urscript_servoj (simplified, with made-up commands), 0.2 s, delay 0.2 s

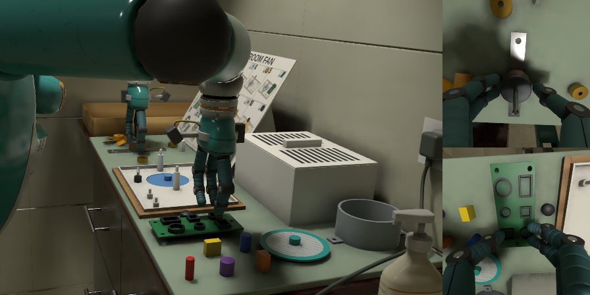R joints 90 77 -72 123 90 -82 -23, 411 -226 64, 0 0 -100, -1 100 0, 32, tips 0 -26 145, 12 24 147, -12 24 147. L joints 79 87 -68 126 -92 77 -31, 392 291 38, 0 0 -100, 1 -100 0, 48, tips 0 33 146, 12 -32 147, -12 -32 147. Torso joints 435. Base. Camera 128 -963 362, 36 90 -25, 93 -35 6
right: servoj([1.5695, 1.3425, -1.2522, 2.1536, 1.5671, -1.4239, -0.4053])
right: rq_move(189)
right: set_thumb([0.000, -0.026, 0.145])
right: set_index([0.012, 0.024, 0.147])
right: set_middle([-0.012, 0.024, 0.147])
left: servoj([1.3856, 1.5193, -1.1915, 2.1939, -1.6144, 1.3479, -0.5398])
left: rq_move(158)
left: set_thumb([0.000, 0.033, 0.146])
left: set_index([0.012, -0.032, 0.147])
left: set_middle([-0.012, -0.032, 0.147])
set_torso([0.435])
set_base([0.000, 0.000, 0.0000])

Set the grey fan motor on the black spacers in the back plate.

right: rq_move(97)
right: set_thumb([0.000, -0.049, 0.145])
right: set_index([0.012, 0.047, 0.147])
right: set_middle([-0.012, 0.047, 0.147])
left: rq_move(207)
left: set_thumb([0.000, 0.026, 0.146])
left: set_index([0.012, -0.024, 0.147])
left: set_middle([-0.012, -0.024, 0.147])
